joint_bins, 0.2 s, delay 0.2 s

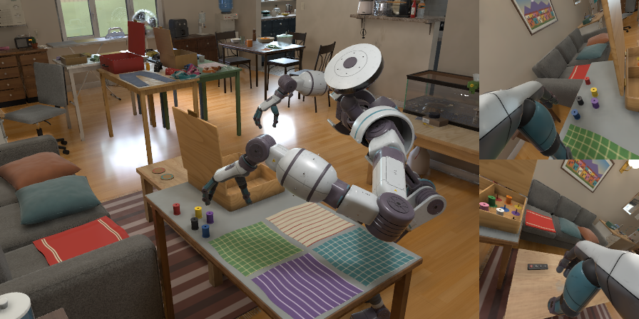R joints 129 118 -83 136 83 -62 21, 453 -525 140, 0 0 -100, 100 0 0, 59, tips 21 18 153, 30 97 155, 6 97 155. L joints 93 71 -37 110 78 -75 22, 735 393 186, 0 -10 -99, -98 22 -2, 119, tips 21 13 152, 30 -130 154, 6 -130 154. Torso joints 263. Base. Camera 804 1726 915, -8 -91 -40, -100 10 -3

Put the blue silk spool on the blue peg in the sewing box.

128 128 128 128 128 128 128 126 128 128 128 128 128 128 128 128 128 148 128 104 127 129 134 131 255 128 128 128 128 128 128 128 128 128 127 128 128 128
